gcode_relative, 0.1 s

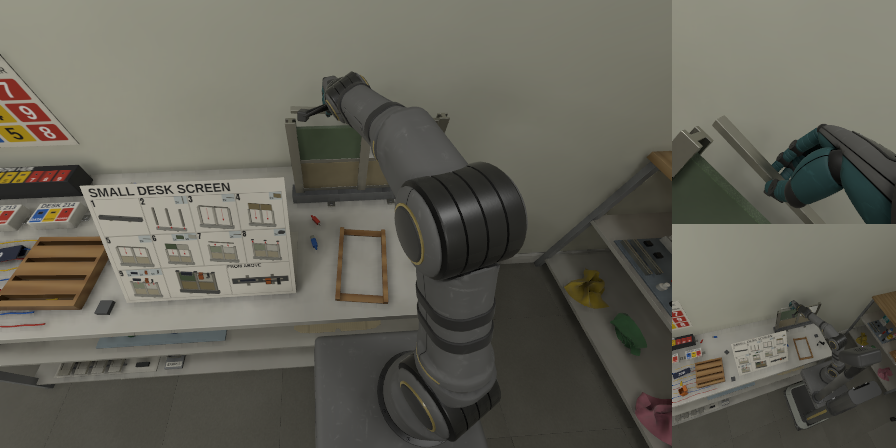R 633 135 312, 42 8 -90, 91 2 43, 8, tips 13 28 105, 18 49 106, 3 49 105. Base. Camera 13 154 694, 59 -4 -81, -6 -100 0

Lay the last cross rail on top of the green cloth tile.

G91 G1 X0.0 Y-1.5 Z-2.4 A0.1 B-0.1 C-0.2 S0.0
